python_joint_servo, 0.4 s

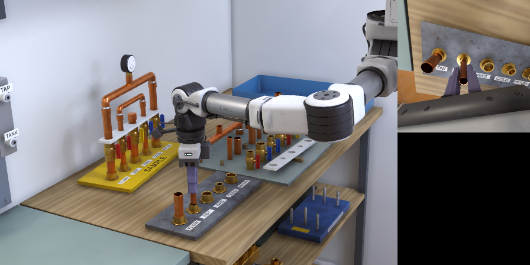R joints -91 85 95 105 96 87 141, 623 303 81, 0 0 -100, 42 -91 0, 14. Torso joints 682. Base. Camera -157 1541 756, 49 -80 -34, -86 -51 -4
arm.servo_j([-1.595, 1.485, 1.654, 1.841, 1.675, 1.515, 2.454])
arm.gripper.move(0.014)
torso.move(0.682)
base.move(0.000, 0.000, 0.000)

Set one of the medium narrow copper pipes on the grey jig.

arm.servo_j([-1.593, 1.467, 1.680, 1.832, 1.699, 1.493, 2.456])
arm.gripper.move(0.000)
